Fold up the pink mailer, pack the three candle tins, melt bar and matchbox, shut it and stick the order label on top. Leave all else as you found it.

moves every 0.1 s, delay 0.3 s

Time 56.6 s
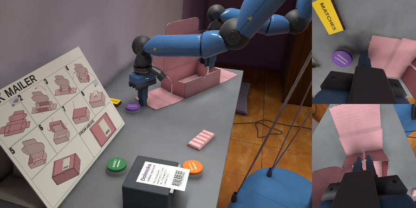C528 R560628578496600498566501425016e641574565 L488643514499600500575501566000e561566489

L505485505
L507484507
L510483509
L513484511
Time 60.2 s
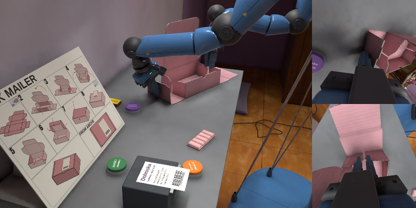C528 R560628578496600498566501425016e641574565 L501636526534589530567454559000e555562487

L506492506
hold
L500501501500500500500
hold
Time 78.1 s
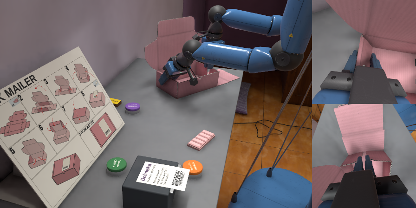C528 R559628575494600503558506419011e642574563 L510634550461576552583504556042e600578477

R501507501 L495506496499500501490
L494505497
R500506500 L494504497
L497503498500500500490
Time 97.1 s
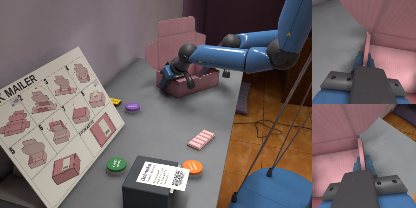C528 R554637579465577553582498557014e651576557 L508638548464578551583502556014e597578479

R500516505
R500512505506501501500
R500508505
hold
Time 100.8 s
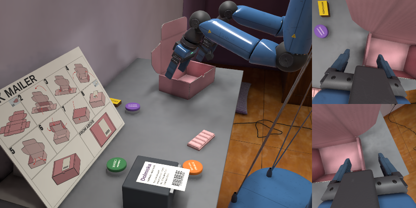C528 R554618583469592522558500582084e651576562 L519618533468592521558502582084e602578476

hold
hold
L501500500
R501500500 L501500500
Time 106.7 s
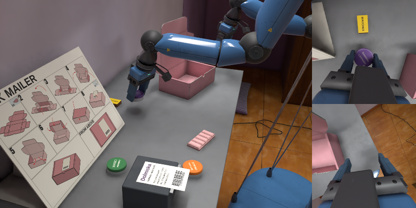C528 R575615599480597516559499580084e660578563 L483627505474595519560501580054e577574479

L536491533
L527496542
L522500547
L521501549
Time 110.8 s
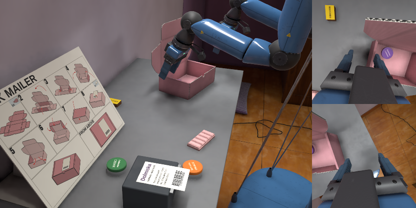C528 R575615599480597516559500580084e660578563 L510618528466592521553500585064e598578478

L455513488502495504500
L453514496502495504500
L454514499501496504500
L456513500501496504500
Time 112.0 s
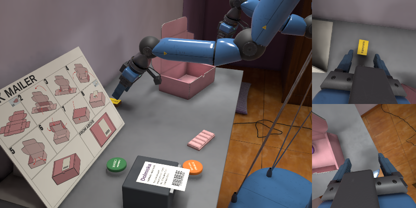C528 R575615599480597516559499580084e660578563 L465631513450584521538500592064e572572482

hold
hold
hold
L495508501
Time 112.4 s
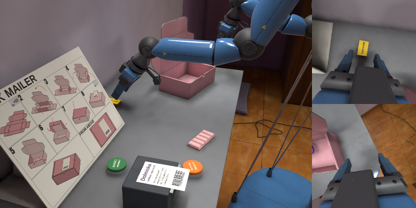C528 R575615599480597516559499580084e660578563 L465631514450584521538500592064e572571482

L489516501500501500500
L488518502
L490516503
L493513503
L495509503
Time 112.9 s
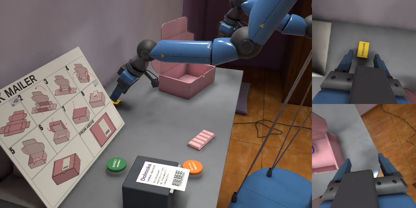C528 R575615599480597516559499580084e660578563 L463634514450584521539500592064e568570482

L497504501
L499500500
hold
L501500500
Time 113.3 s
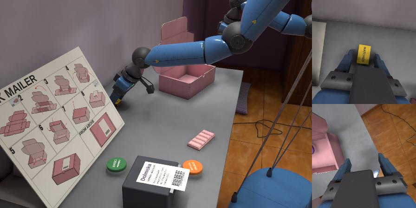C528 R575615599480597516559499580084e660578563 L459641515450584521539500592064e563567484

L501500500500500500463
L500500500
hold
hold
hold
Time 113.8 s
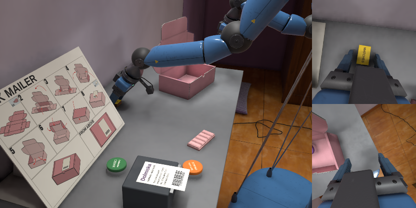C528 R575615599480597516559499580084e660578563 L459641515450584521539500592064e562567484

hold
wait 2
L500485500
L502471500
L514468500500501500500
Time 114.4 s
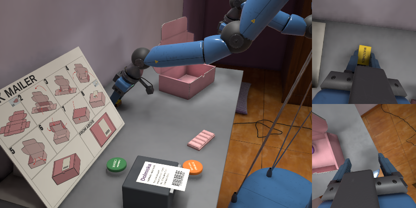C528 R575615599480597516559499580084e660578563 L459641515450584521539500592035e562567484

L528470500500502500500
L540477500500503500500
L548485500500504500500
L550490499500504500500
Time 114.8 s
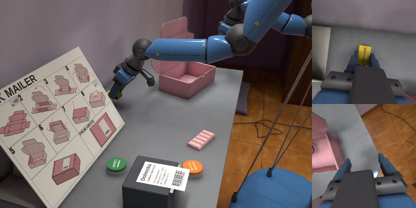C528 R575615599480597516559499580084e660578563 L461631515450584522540500592035e567569483

L550490499500504500500
L551490500500504500500
L550490502500504499500
L545492513500504499500
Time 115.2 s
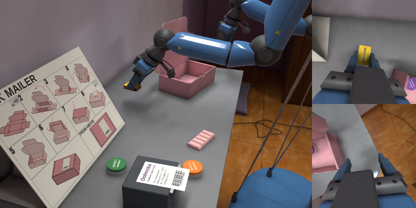C528 R575615599480597516559499580084e660578563 L481623515451584524544500590035e587576479

L539495526500504500500
L531499537500503500500
L525501543501503499500
L523501546501503499500
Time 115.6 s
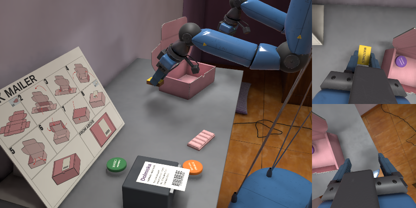C528 R575615599480597516559499580084e660578563 L502619517453584526549500587035e604578474

L523501546501503500500
L523500546500503500500
L523500546500503500500
L524500546501503500500
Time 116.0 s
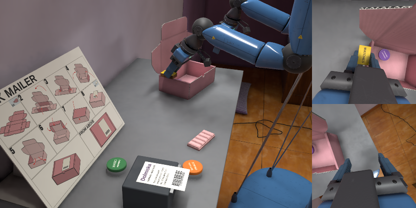C528 R575615599480597516559499580084e660578563 L514618535454584528553500585035e606578473

L523502546501503499500
L522505545500503499500
L520511540500503500500
L513523525
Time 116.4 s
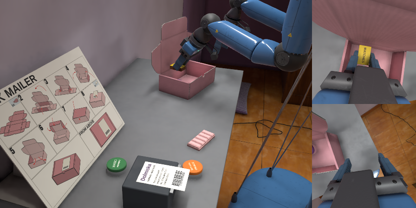C528 R575615599480597516559499580084e660578563 L525619556455584530556501583035e603578477

L506534510
L502535501
L500530499
L499523499
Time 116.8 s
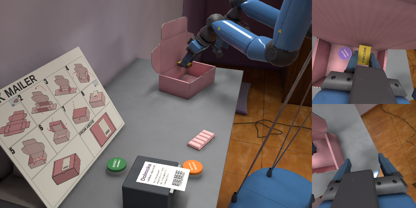C528 R575615600480597516559499580084e660578563 L533625572456584531559501581035e599577485

L500516499
L500508499
hold
hold
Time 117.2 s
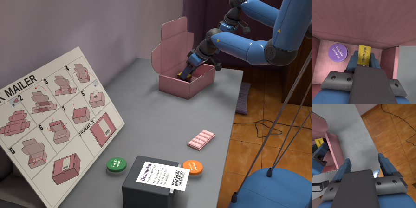C528 R575615599480597516559499580084e660578563 L533638572456584532559500581035e599577485

hold
hold
hold
L500500499
hold
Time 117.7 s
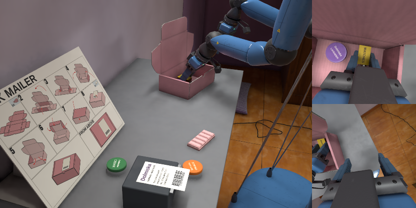C528 R575615599480597516559499580084e660578563 L533640572456584532559500581035e599577485

hold
hold
L500500500500501500515
L500500500500501500505
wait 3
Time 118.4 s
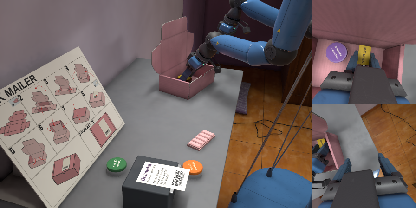C528 R575615599480597516559499580084e660578563 L533640572456584532560500580035e599577485

hold
hold
hold
hold
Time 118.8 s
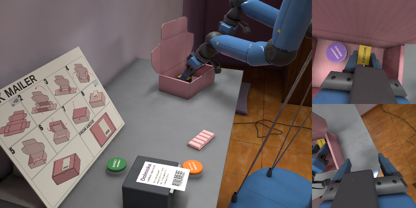C528 R575615599480597516559499580084e660578563 L533640572456584532560500580040e599577485

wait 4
L501485500
L501470500
L500461501
L500460500
L500474500
hold
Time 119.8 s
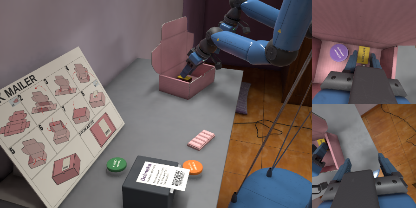C528 R575615599480597516559499580084e660578563 L533634572456584533560500580040e599577484

hold
hold
L497491491500496499540
L494484480500492499540
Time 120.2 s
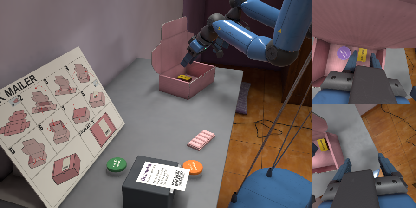C528 R575615599480597516559499580084e660578563 L533622572456584533560500580040e599577484

L490489467501487498540
L487497457501483498540
L485500453501482498539
L485500452501482498500
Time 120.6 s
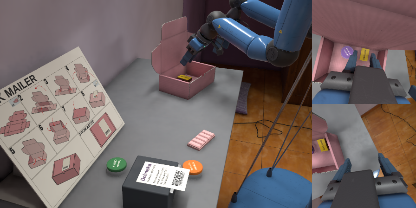C528 R575615600480597516559500580084e660578563 L532619568455584530555500583040e600578483

L486501453501482498500
L486501453500481497500
L486500452500481497500
L486500453501482498500
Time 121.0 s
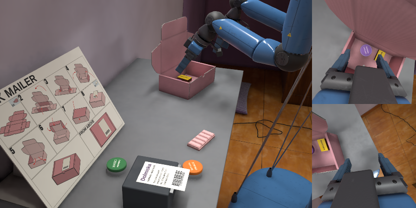C528 R575615599480597516559499580084e660578563 L526618548452585520531496595085e604578475

L486501453501482498500
L487501452500481498500
L487501452500481498500
L487501453501481498500
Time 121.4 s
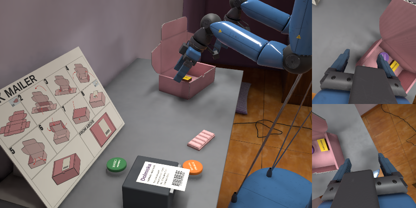C528 R575615599480597516559500580084e660578563 L520619527452587507504494600084e608578471

L489501453501482498500
L491501453500482497500
L497503453500481497500
L504505454500481498500
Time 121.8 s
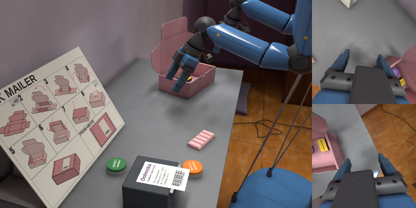C528 R575615599480597516559500580084e660578563 L514619506455589495475492596084e610578471

L508506454500482498500
L509506454501482498500
L509506455501481498500
L509506455500481497500
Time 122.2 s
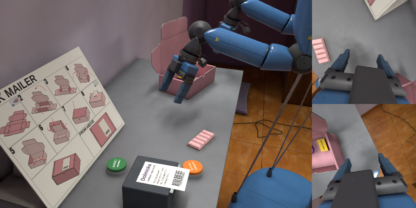C528 R575615599480597516559499580084e660578563 L513621485461591485449493586084e611578471

L509507455500482497500
L509507455500482497500
L509506455501481497500
L509506455501481498500
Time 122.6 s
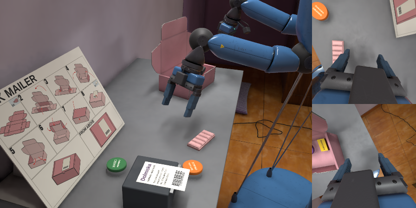C528 R575615599480597516559500580084e660578563 L517623465470593477427494568084e613578472

L509506455500482498500
L509506456500482497500
L508505459500483497500
L507505463500485498500
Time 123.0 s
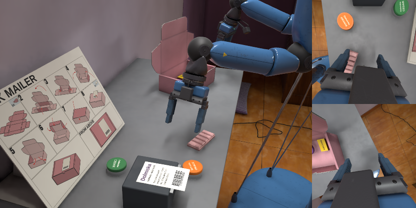C528 R575615599480597516559500580084e660578563 L521626445481594472410496544084e611578474

L506504470500488498500
L505502478500491498500
L502500488
L501500497500499500500
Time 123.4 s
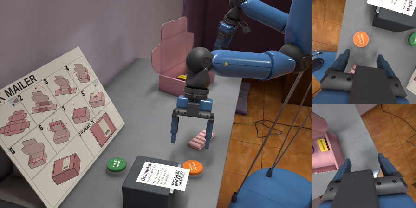C528 R575615599480597516559500580084e660578563 L525629427493595469402499520084e604578473

hold
hold
hold
L499510495
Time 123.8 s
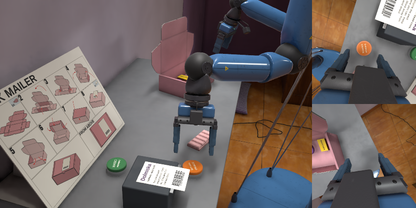C528 R575615599480597516559499580084e660578563 L526630421497595469401500512084e602578471

L498519491500499500500
L498521491
L499519493
L500516495
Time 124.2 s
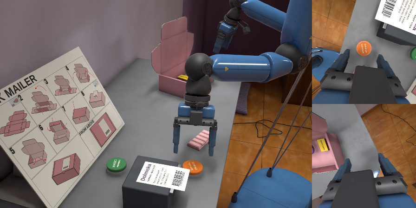C528 R575615599480597516559499580084e660578563 L526631421497595469401500512084e601578471

L500511496
L500506498
hold
hold
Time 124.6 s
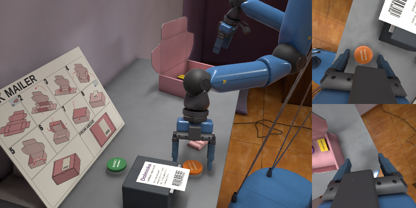C528 R575615599480597516559499580084e660578563 L526640417497595469401500511084e599578470

hold
L500499500500500500463
hold
L500500500
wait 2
